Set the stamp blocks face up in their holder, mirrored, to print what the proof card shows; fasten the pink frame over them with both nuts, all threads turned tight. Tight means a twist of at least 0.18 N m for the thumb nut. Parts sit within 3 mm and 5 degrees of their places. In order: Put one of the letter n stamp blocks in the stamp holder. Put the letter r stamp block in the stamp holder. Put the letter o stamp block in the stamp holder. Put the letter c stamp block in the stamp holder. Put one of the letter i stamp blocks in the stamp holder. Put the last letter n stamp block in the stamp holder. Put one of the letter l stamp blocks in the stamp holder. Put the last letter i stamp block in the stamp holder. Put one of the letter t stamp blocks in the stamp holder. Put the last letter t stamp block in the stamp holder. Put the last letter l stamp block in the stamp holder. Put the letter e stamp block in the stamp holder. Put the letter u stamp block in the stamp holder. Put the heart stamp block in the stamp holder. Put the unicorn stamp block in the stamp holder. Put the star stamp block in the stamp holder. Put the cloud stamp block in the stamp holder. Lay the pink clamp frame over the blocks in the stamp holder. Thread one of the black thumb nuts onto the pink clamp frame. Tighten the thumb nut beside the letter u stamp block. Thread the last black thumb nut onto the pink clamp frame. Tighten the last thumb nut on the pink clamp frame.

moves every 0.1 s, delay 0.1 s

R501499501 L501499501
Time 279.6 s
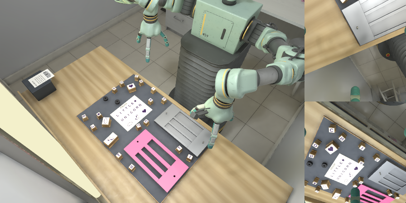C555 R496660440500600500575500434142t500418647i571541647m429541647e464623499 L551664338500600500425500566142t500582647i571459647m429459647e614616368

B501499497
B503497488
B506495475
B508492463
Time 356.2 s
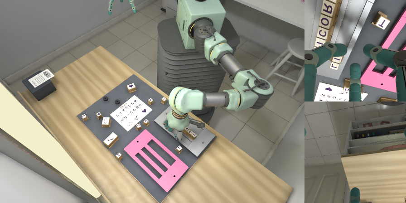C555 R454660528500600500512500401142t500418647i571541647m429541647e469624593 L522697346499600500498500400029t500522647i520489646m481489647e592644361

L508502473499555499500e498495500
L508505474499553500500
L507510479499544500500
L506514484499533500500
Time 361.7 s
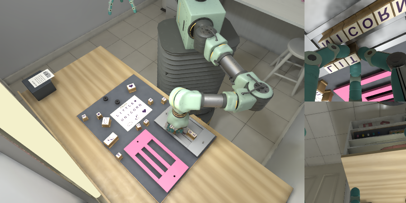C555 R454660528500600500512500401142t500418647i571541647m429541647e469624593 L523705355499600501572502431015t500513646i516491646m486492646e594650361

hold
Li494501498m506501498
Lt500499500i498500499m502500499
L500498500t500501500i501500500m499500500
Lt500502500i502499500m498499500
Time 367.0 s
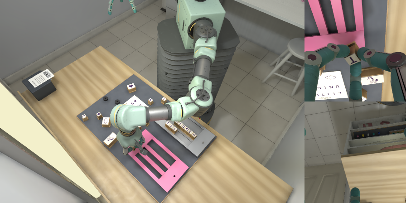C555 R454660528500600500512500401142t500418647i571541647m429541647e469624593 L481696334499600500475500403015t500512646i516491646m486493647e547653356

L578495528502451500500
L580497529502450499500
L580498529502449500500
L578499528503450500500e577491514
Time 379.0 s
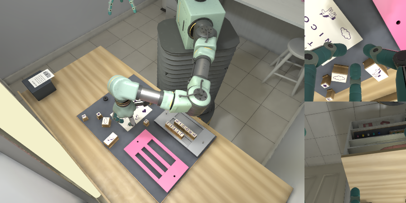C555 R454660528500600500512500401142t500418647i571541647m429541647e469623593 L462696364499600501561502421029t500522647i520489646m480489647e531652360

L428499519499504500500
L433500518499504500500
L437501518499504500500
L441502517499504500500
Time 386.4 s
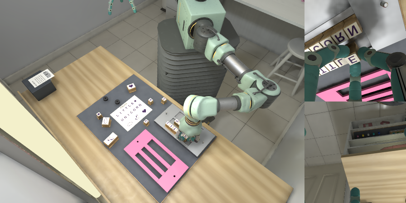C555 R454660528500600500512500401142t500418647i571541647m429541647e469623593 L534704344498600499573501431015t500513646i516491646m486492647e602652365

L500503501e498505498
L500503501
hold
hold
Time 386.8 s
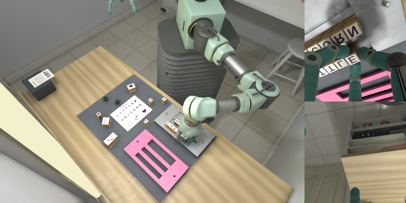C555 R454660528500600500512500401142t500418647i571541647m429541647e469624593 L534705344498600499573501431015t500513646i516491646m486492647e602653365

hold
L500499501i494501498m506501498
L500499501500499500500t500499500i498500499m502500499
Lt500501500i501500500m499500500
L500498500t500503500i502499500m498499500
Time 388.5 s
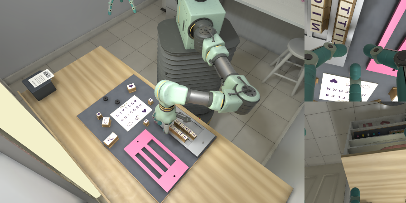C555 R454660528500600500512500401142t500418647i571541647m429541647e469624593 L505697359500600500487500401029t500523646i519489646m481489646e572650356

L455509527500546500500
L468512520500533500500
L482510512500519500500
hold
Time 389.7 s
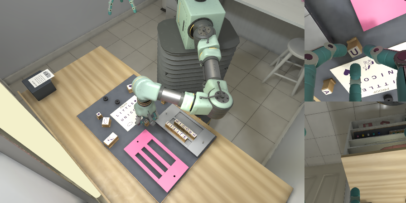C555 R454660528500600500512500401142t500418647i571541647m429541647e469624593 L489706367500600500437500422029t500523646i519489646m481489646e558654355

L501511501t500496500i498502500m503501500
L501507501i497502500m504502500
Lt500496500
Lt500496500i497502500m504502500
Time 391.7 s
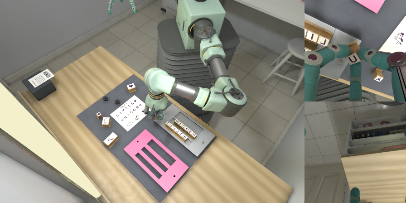C555 R454660528500600500512500401142t500418647i571541647m429541647e469624593 L505695369501600499400501494015t500513646i516492646m486493646e572650356

L539503505500558498500e536495506
L537509505501555498500e535495507
L533514504500550498500e532496507
L524518503501536499500
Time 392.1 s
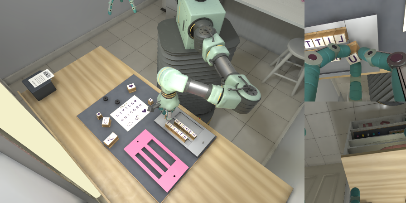C555 R454660528500600500512500401142t500418647i571541647m429541647e469624593 L517698371502600498416503554015t500513646i516492646m486493646e584648358

L515517502500522500500
L507512502500510500500
hold
hold
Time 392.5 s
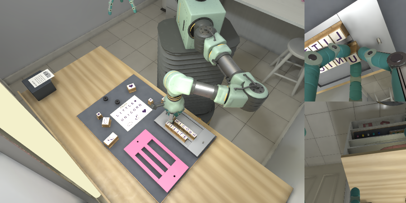C555 R454660528500600500512500401142t500418647i571541647m429541647e469623593 L520703371502600498428503569015t500513646i516492646m486493646e588648359

L501499501
L501499501500500500500
hold
L502499500500499499500
L503499498500498498500
L504499497
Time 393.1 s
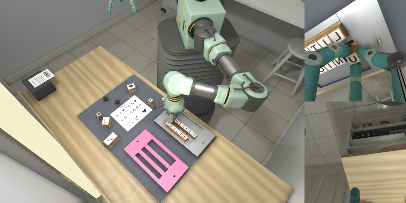C555 R454660528500600500512500401142t500418647i571541647m429541647e469623593 L520703371503600498428504569015t500513646i516492646m486493646e588648359

L503500497500498498500
L503501499
L502503500
L501504501i493501498
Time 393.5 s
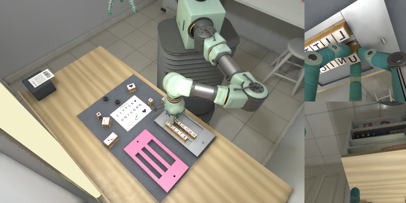C555 R454660528500600500512500401142t500418647i571541647m429541647e469623593 L521704370505600498427505568015t500513646i516492646m486493646e588648359

L501504501
hold
L501501501
Lt500499500i494501498m505502498
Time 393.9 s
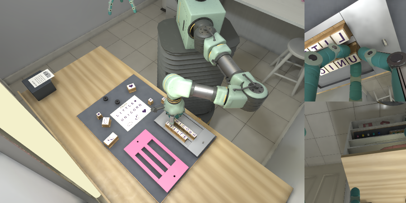C555 R454660528500600500512500401142t500418647i571541647m429541647e469623593 L521705370505600498427505568015t500513646i516492646m485493646e588648359

Li495501498
hold
Lt500499500
Li496501499m504501499
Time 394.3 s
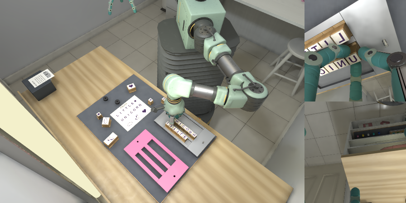C555 R454660528500600500512500401142t500418647i571541647m429541647e469623593 L521705370505600498427505568016t500514646i515492646m485493646e588648359

L501498502t500499500i499500500m501500500
Lt500501500i501500500m499500500
L502498502t500502500i502499500m498499500
Lt500504500i503498500m497498500
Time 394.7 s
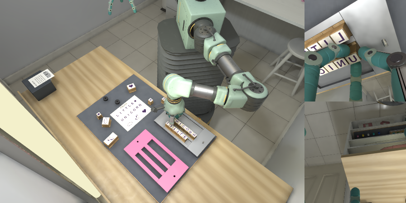C555 R454660528500600500512500401142t500418647i571541647m429541647e469623593 L521705370505600498427505568018t500515646i517492647m484492647e588648359

L502497502t500505500i504497500m497498500
L501495502i503498500
L501486501
L498477503500502500500t500504500i503498500m498498500
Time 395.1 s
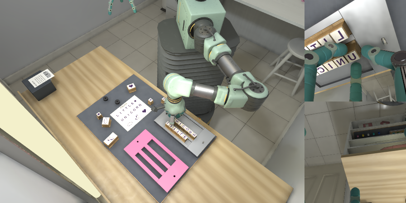C555 R454660528500600500512500401142t500418647i571541647m429541647e469623593 L522704370505600498427505568026t500519646i520489646m481491647e588648359

L487473514500514500500t500511500i508495500m492494500
L473476529501530500500i506496500
L458484544502546500500i504497500
L449492553503555500500t500503500
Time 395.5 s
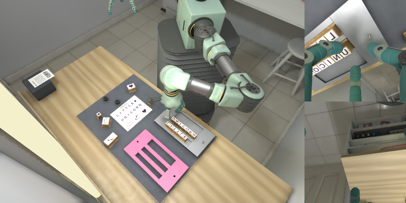C555 R454660528500600500512500401142t500418647i571541647m429541647e469623593 L514697377504600498446504584044t500530646i526485647m474485647e578648357

L444497558503560501500
L444499560503562501500
L444498559503563501500
L445498558502562501500e410509516
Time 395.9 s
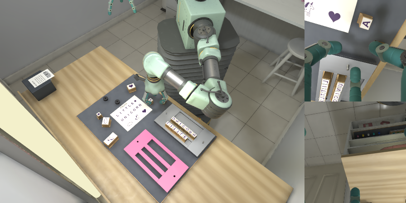C555 R454660528500600500512500401142t500418647i571541647m429541647e469623593 L495696395503600499513501599046t500531646i527485647m473485647e549654356

L447500556502559501500
L450502553501556501500
L455504548501551501500
L461507542501545502500
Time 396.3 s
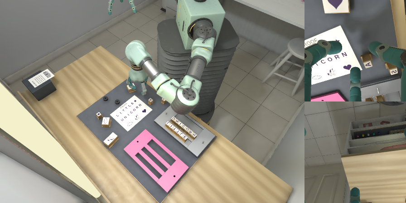C555 R454660528500600500512500401142t500418647i571541647m429541647e470624593 L478697413502600499570499571046t500531646i527485647m473485647e523655363

L470512533501534502500
L479514524501524501500
L488511514501514501500
hold
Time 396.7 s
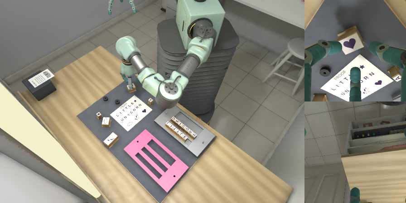C555 R454660528500600500512500401142t500418647i571541647m429541647e470624593 L469701422501600500590499545046t500531646i527485647m473485647e513656368

L499501502
L501499500500500500500
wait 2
L501504500
L501509500
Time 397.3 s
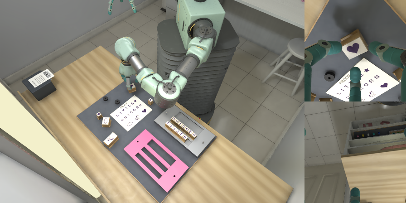C555 R454660528500600500512500401142t500418647i571541647m429541647e470624593 L469702422500600500590500543046t500531646i527485647m473485647e512656369

L501513500500499500500
L501513500
L501512500
L501511501t500496500i496502500m505502500
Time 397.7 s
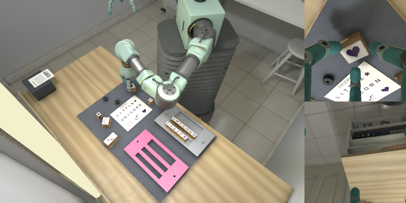C555 R454660528500600500512500401142t500418647i571541647m429541647e470624593 L469706422500600500590500544046t500531646i527485647m473485647e513659368

L501508501t500495500m505503500
Li496502500m505503500
Lt500495500i496502500m505503499
Lt500495500i499500500m501500499
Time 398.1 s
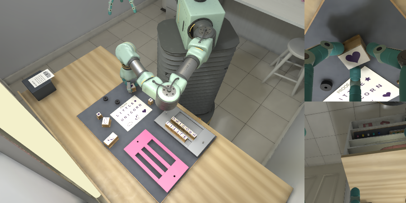C555 R454660528500600500512500401142t500418647i571541647m429541647e470624593 L468709422500600500590500544037t500526646i523487647m477487647e513660368

Lt500499500i498501499m503501499
Lt500498498i494504497m507504497
Li493504497m508504497
L501498500t500498499i493503498m507503498
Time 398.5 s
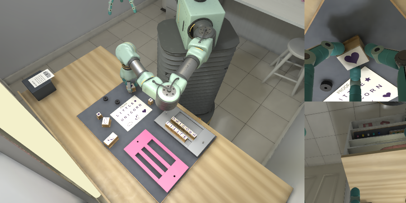C555 R454660528500600500512500401142t500418647i571541647m429541647e470624593 L469709422500600500590500544034t500524646i523488646m478488646e513660368

L501495500i493501498
L502491500
L505483498500497500500t500497499
L511475493499494501500
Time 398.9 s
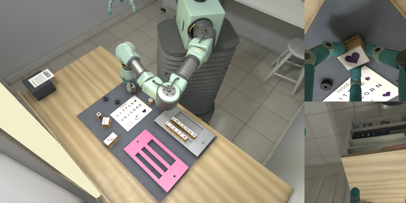C555 R454660528500600500512500401142t500418647i571541647m429541647e470624593 L469708422501600500590499544033t500524646i522488646m478489647e513659368

L522470484499485501500
L534471474499477501500
L545476466499469501500
L551482460499465501500
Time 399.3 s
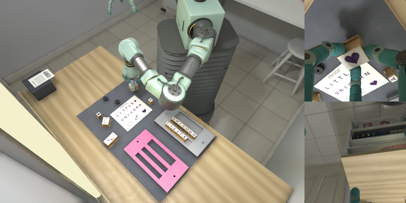C555 R454660528500600500512500401142t500418647i571541647m429541647e470624593 L476699416499600499581501559033t500524646i522488646m478488647e523654363

L556487457499461501500
L560491454499459501500m507501498
L563494452499457502500t500498500
L565496451499456502500
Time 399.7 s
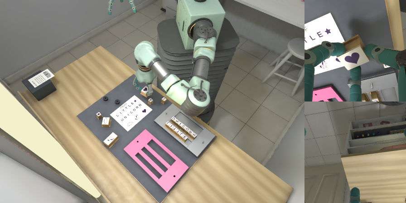C555 R454660528500600500512500401142t500418647i571541647m429541647e470624593 L494695402498600498548503588033t500524646i522488646m478488647e549653356

L565497450499455502500e603485501
L565498451499455502500e602483510
L562499453499457502500e597484518
L559500455499459503500e587490525
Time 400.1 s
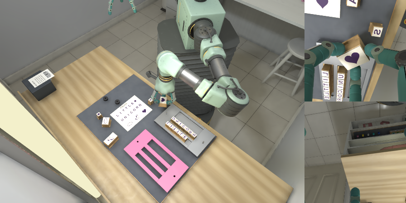C555 R454660528500600500512500401142t500418647i571541647m429541647e469624593 L515695385497600496499504600033t500524646i522488646m478488647e583648358

L555502459500462503500
L551503461500465503500i494501498
L547505465500468502500
L542506468499471502500
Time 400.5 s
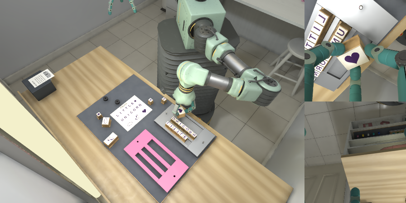C555 R454660528500600500512500401142t500418647i571541647m429541647e469624593 L533696372496600495457503590033t500524646i522487646m479488647e607646368

L537508472499475502500i493501498
L532510477499479502500e528509520
L524513483500484501500e520511514
L517514489500489501500e511511509
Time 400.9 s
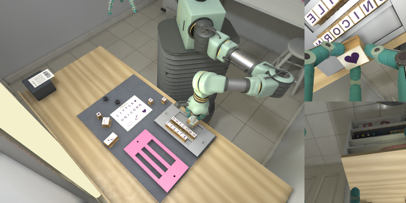C555 R454660528500600500512500401142t500418647i571541647m429541647e469624593 L545699362495600493434502575033t500524646i522487646m478488647e618649376

L509510494t500499499e507505505
hold
hold
hold
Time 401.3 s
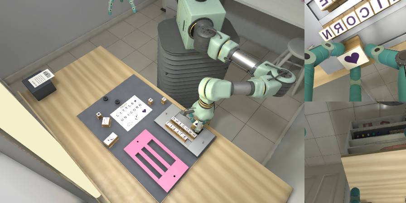C555 R454660528500600500512500401142t500418647i571541647m429541647e469623593 L548703360495600493428501570034t500524646i522487646m478488647e620650377

hold
L502499499501500499500
L503500497502499499500
L502502497
L502503499502500499500
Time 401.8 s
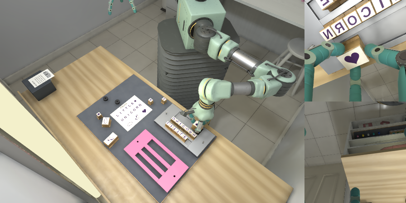C555 R454660528500600500512500401142t500418647i571541647m429541647e469624593 L549703359496600494428501569034t500524646i522487646m478488647e620649377

L502502501
L502501502
L502501502m508501497
L501501501501500498500
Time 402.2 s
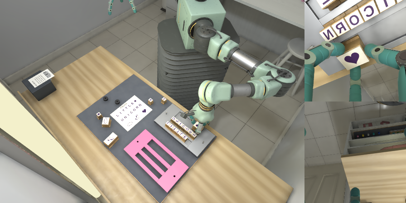C555 R454660528500600500512500401142t500418647i571541647m429541647e469623593 L549704359497600496428501570034t500524646i522487646m479488647e620649377

L500502499504500496500t500501500i495501499m506501498
L499502497506500494500
hold
Lt500498500i495502499m504503499
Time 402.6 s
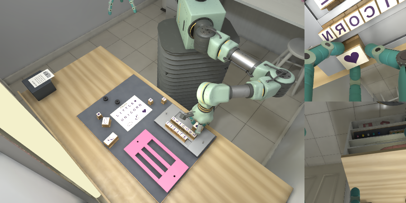C555 R454660528500600500512500401142t500418647i571541647m429541647e469623593 L549705359501600500428501570034t500525646i523487647m479488646e616648374

L500499500501500499500
hold
hold
L501499501i496502498m506501498
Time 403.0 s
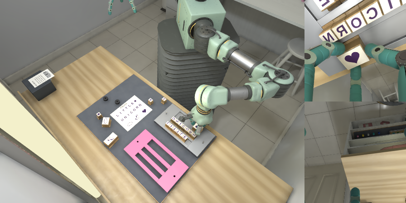C555 R454660528500600500512500401142t500418647i571541647m429541647e469623593 L549705358503600501428501570034t500524646i523488647m478489647e616647374

Lt500499500i498501499m503501499
Lt500500499i501500500m501500500
L501498502500499500500t500502500i501499500m499499500
Lt500503500i503498500m497499500
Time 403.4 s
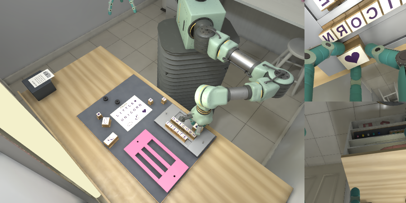C555 R454660528500600500512500401142t500418647i571541647m429541647e469623593 L549705358503600501428501569035t500525646i523487647m477488647e616647374

L501498502t500504500i504498500m496498499
L502497501i504498500m497498500
L502491501t500502500i504498500
L501480501
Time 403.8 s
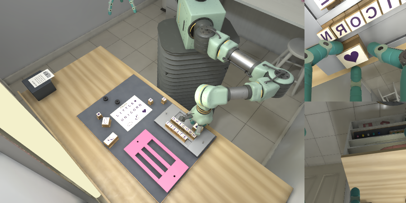C555 R454660528500600500512500401142t500418647i571541647m429541647e469623593 L549705359503600501428501569043t500529646i527485646m474486647e616647374

L490474500500495500500t500502500i501499500m498498500e488494492
L472474497500487500500i499500500e472497481
L449481494499477500500m499499499e449506468
L430488491499468500500
